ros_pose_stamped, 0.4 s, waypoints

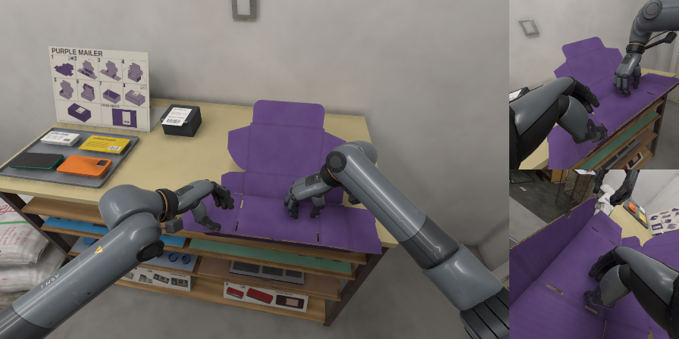R 556 -60 871, -3 -9 -100, 1 100 -9, 30, tips 16 24 124, 26 70 125, 6 70 125, -15 70 121. L 466 143 953, 11 -47 -87, -94 23 -24, 39, tips 17 -13 123, 26 -70 125, 6 -67 125, -15 -70 121. Base. Camera 127 13 1445, 71 11 -70, 15 -99 0
right_pose: {position: {x: 0.5561, y: -0.0597, z: 0.8713}, orientation: {x: -0.007, y: -0.999, z: 0.045, w: 0.013}}
right_gripper: {position: 0.0298}
right_thumb: {thumb_x: 0.0164, thumb_y: 0.0237, thumb_z: 0.1238}
right_index: {index_x: 0.0256, index_y: 0.0699, index_z: 0.1252}
right_middle: {middle_x: 0.0056, middle_y: 0.0700, middle_z: 0.1249}
right_ring: {ring_x: -0.0147, ring_y: 0.0702, ring_z: 0.1209}
left_pose: {position: {x: 0.4656, y: 0.1431, z: 0.9529}, orientation: {x: 0.577, y: -0.778, z: 0.229, w: 0.100}}
left_gripper: {position: 0.0389}
left_thumb: {thumb_x: 0.0167, thumb_y: -0.0131, thumb_z: 0.1233}
left_index: {index_x: 0.0256, index_y: -0.0696, index_z: 0.1247}
left_middle: {middle_x: 0.0056, middle_y: -0.0674, middle_z: 0.1250}
left_ring: {ring_x: -0.0146, ring_y: -0.0696, ring_z: 0.1214}
base: {forward: 0.0000, left: 0.0000, turn_left: 0.000}

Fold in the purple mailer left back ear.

right_pose: {position: {x: 0.5543, y: -0.0619, z: 0.8590}, orientation: {x: -0.009, y: -0.998, z: 0.052, w: 0.025}}
right_gripper: {position: 0.0365}
right_thumb: {thumb_x: 0.0166, thumb_y: 0.0238, thumb_z: 0.1236}
right_index: {index_x: 0.0264, index_y: 0.0769, index_z: 0.1256}
right_middle: {middle_x: 0.0056, middle_y: 0.0736, middle_z: 0.1268}
right_ring: {ring_x: -0.0150, ring_y: 0.0701, ring_z: 0.1209}
left_pose: {position: {x: 0.5598, y: 0.1883, z: 0.9429}, orientation: {x: 0.655, y: -0.682, z: 0.268, w: 0.182}}
left_gripper: {position: 0.0309}
left_thumb: {thumb_x: 0.0168, thumb_y: -0.0138, thumb_z: 0.1233}
left_index: {index_x: 0.0253, index_y: -0.0616, index_z: 0.1247}
left_middle: {middle_x: 0.0056, middle_y: -0.0577, middle_z: 0.1245}
left_ring: {ring_x: -0.0132, ring_y: -0.0598, ring_z: 0.1205}
base: {forward: 0.0002, left: 0.0000, turn_left: -0.001}
